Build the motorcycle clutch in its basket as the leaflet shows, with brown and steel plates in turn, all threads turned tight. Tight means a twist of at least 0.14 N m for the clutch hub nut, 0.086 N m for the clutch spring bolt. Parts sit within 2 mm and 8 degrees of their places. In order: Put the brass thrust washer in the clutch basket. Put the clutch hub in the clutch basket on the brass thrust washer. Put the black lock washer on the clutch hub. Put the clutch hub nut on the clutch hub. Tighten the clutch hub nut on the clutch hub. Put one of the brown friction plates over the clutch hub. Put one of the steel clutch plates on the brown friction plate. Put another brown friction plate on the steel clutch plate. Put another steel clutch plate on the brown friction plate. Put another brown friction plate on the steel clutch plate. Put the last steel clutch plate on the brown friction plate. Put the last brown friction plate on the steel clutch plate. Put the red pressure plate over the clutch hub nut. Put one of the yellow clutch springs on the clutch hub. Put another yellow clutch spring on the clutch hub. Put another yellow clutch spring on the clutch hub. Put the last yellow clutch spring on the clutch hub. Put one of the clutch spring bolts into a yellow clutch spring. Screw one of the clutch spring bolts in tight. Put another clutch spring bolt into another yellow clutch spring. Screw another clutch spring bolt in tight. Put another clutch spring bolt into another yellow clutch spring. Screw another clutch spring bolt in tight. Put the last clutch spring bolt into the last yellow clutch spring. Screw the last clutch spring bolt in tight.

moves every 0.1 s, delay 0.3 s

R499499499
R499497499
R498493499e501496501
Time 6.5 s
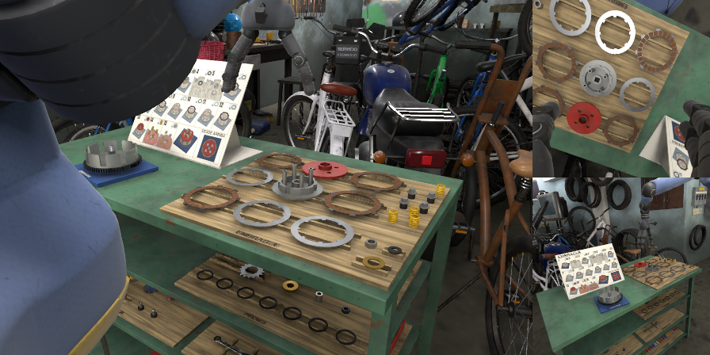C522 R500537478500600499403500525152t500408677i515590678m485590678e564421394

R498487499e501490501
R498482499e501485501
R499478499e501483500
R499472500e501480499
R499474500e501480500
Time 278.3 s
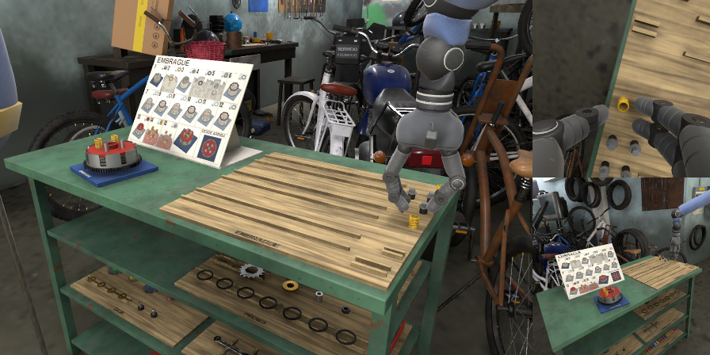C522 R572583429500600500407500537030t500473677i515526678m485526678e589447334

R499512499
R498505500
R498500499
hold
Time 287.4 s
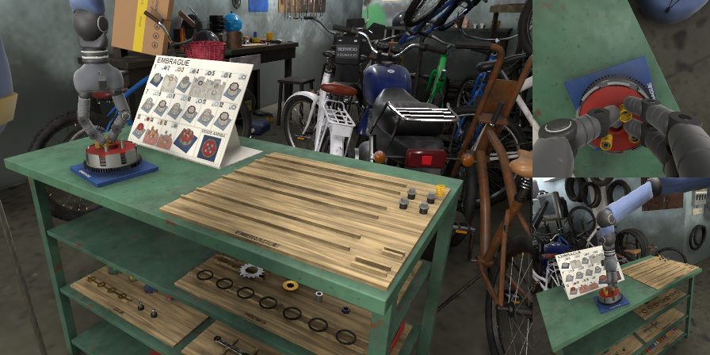C522 R398573504500600500408500461004t500487677i515512679m485514678e489446460

R499501499
hold
hold
Rt500506498i500495498m500495499
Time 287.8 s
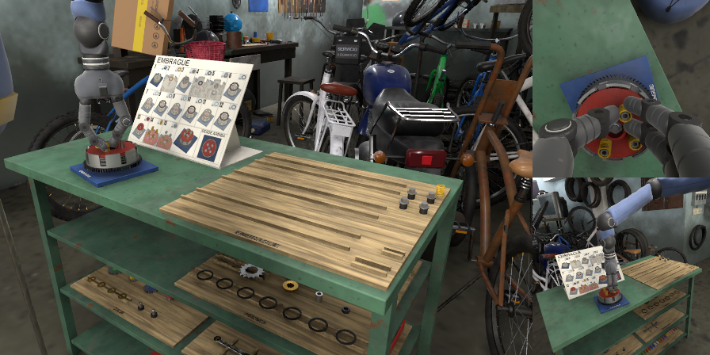C522 R398576504500600500408500461004t500487677i515512678m485514678e488449460

Rt500502499i500498499m500498499
Rt500499500i500501500m500501500
Rt500498500i500502500m500502500
Rt500497500i500503500m500503500
Rt500496500i500504500m500504500
Rt500490500i500511500m500511500
Rm500509500
Rt500494499i500506500m500504500
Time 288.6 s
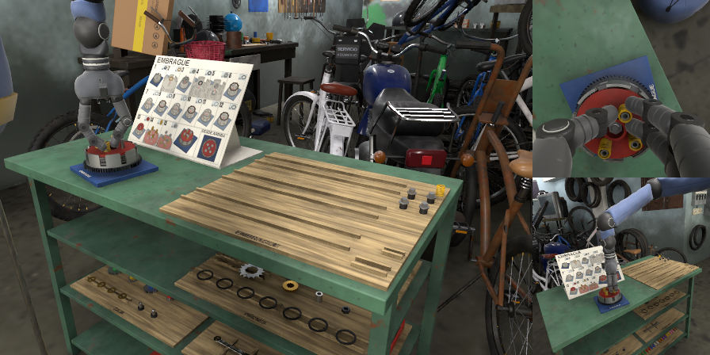C522 R398576504500600500408500461010t500484677i515515678m485517678e488449460

Rm500499500
hold
hold
R499498499
R499494499t500501500
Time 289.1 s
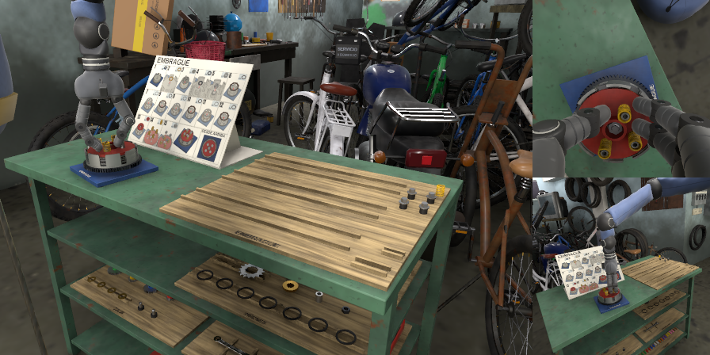C522 R398576504500600500408500461027t500475677i515524679m485524678e488449460

R499489499
R498484499
R498482499
R498483500
R499486500
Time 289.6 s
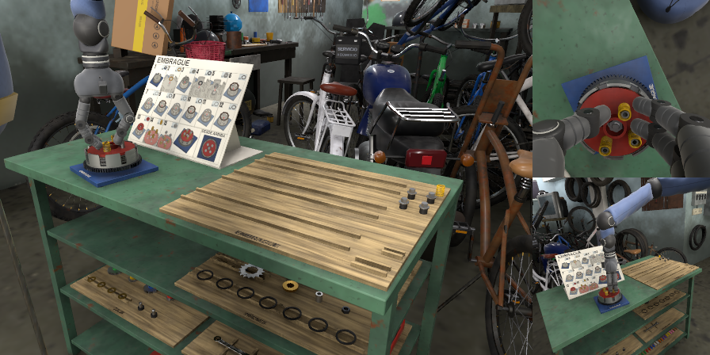C522 R398574504500600500408500461026t500475676i515524679m485524678e489448460

R500491500e495485501
hold
hold
hold
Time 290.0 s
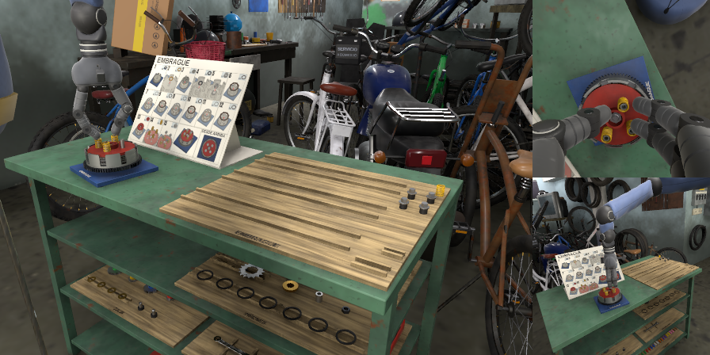C522 R398567504499600500408500461026t500476676i515524679m485524678e489444459

R510499497t500497500i500502500m500502500
R524500494
R538501492500502500500
R547501491500505500500
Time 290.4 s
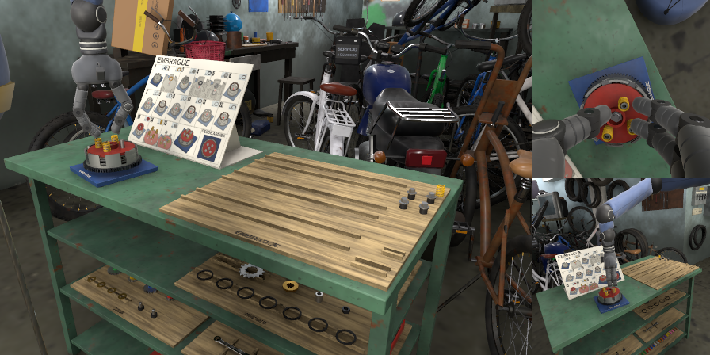C522 R398567504500600500408500461026t500476676i515524679m485524678e488440460

R556502489500506500500
R562502488500506500500
R565502487499507499500e551496474
R565502487499507499500e549495472
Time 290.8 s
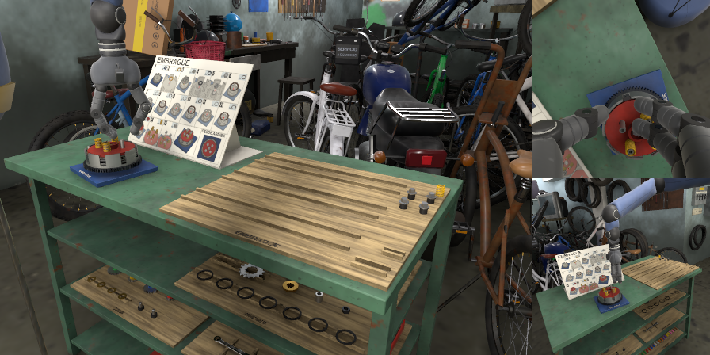C522 R413568501500600500407500464030t500473676i515526679m485525678e502441455

R564501488500507500500e547497469
R565502487500507500500e548499466
R565501487500507500500e545500466
R565501487500507499500e542500465
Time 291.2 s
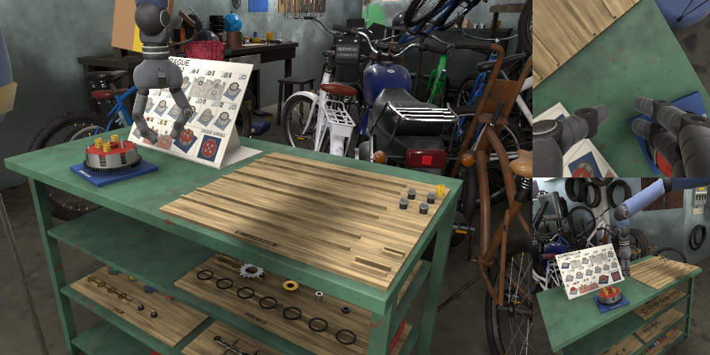C522 R440569496500600500404500473030t500473676i515526679m485525678e524440444

R565504487499507499500e539499465
R564504488500507499500e537502462
R564502488500507500500e538504459
R565499488500507500500e534500460
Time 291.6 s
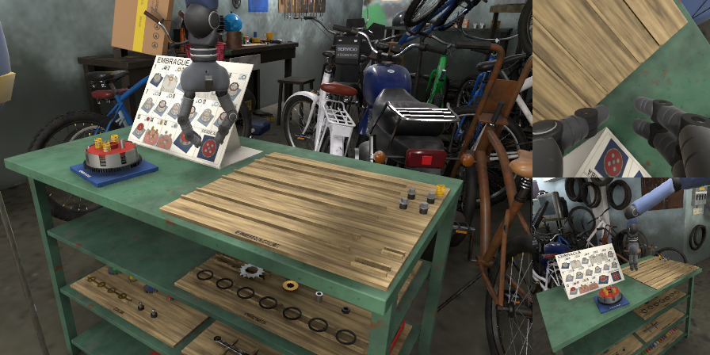C522 R468570491500600500402500483030t500473676i515526679m485525678e544438429

R565500487500507499500e530499462
R565503487500507499500e527502463
R565501487500507499500e526502462
R565501487500507499500e522501465
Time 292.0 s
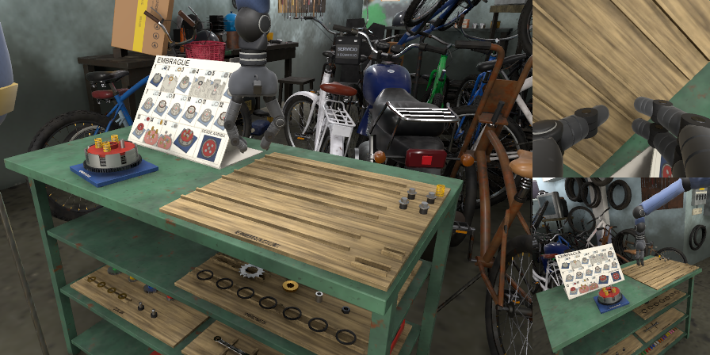C522 R495571486499600500400499493030t500473676i515526679m485525678e559438412

R565502487500507499500e520503466
R565502488500507500500e517502469
R565503487500507500500
R565502488500507499500
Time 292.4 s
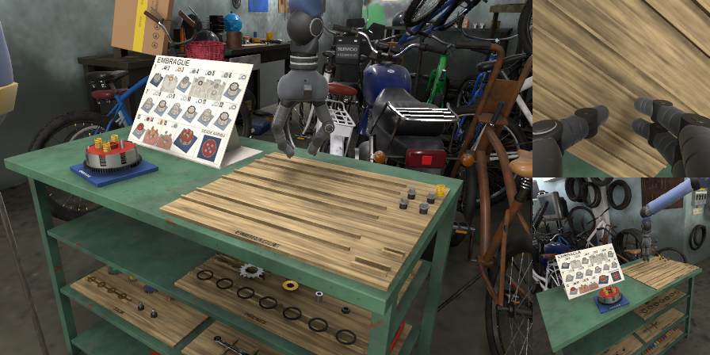C522 R523573481500600500400500503030t500473676i515526679m485525678e570438396

R565504487500507499500
R564503488500507499500e509504480
R563504487500506499500e508504483
R562504487500506499500e505506487
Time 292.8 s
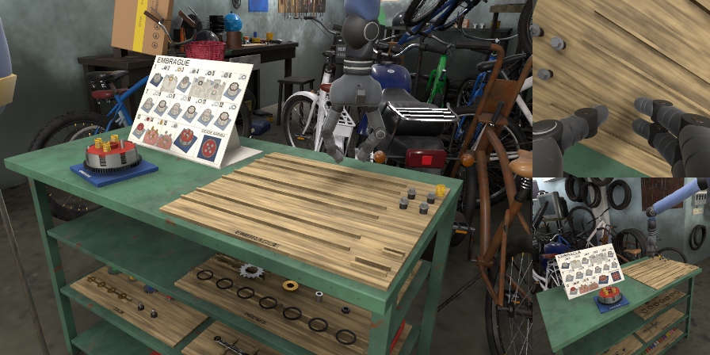C522 R551575476499600500401499513030t500473676i515526679m485525678e577439383

R557504488500505499500e504507491
R549507489e502507497
R540507492e500507501
R531506495e499507504
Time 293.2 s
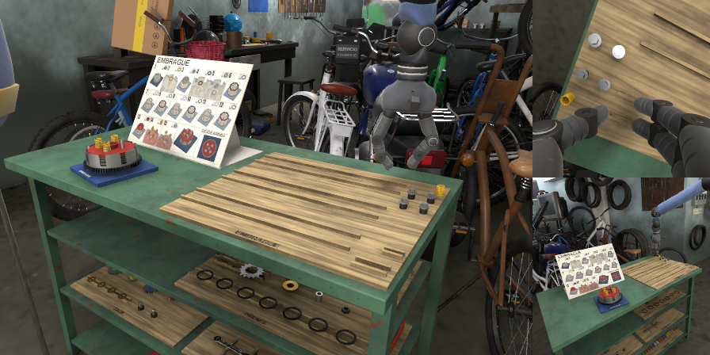C522 R578577471499600500403499522030t500473676i515526679m485525678e580440374

R520506496e499508505
R511505496e498505505
R504503498e497505505
R500500499
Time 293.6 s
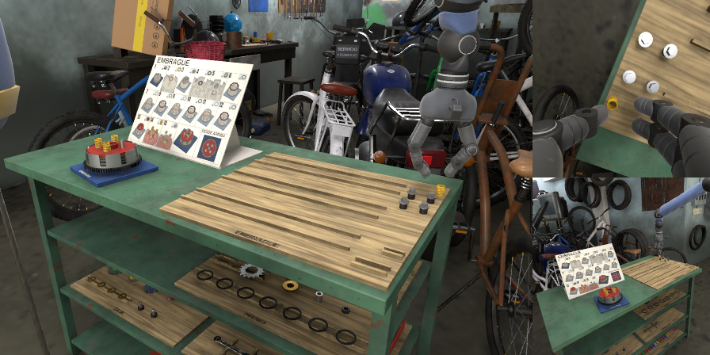C522 R596581468499600500403499524030t500473676i515526679m485525678e581442372

hold
hold
hold
hold
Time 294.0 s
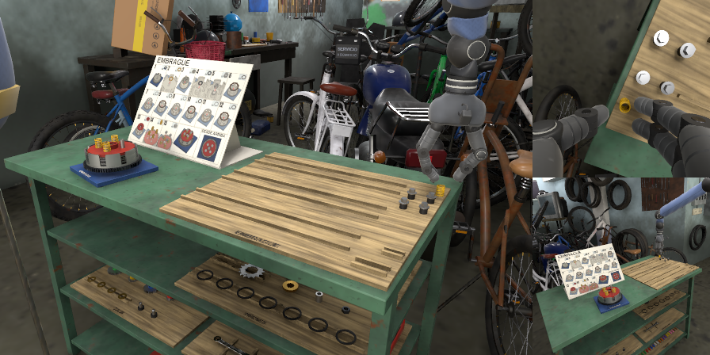C522 R600583467499600500403500524030t500473676i515526679m485525678e581443373

hold
R498497500
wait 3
R498507499e498511505
R497516499
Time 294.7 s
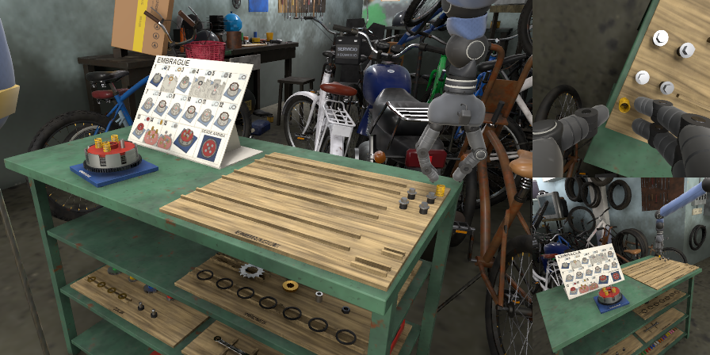C522 R599583467500600500403500524030t500473676i515526679m485525678e581443372

R498517499
R499510500
R499505499
hold
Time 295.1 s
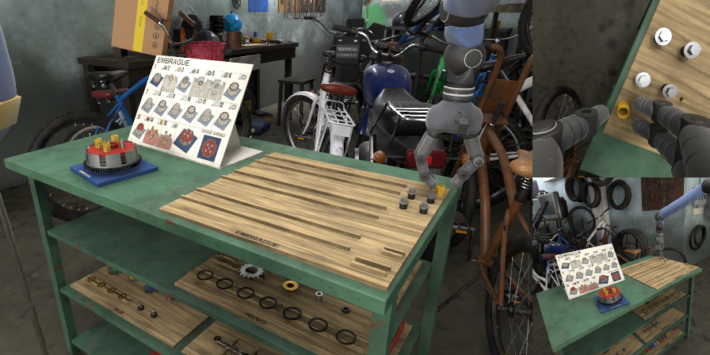C522 R599588467500600500403500524030t500473676i515526679m485525678e581446373

hold
hold
hold
Rt500505500i500494499m500495500
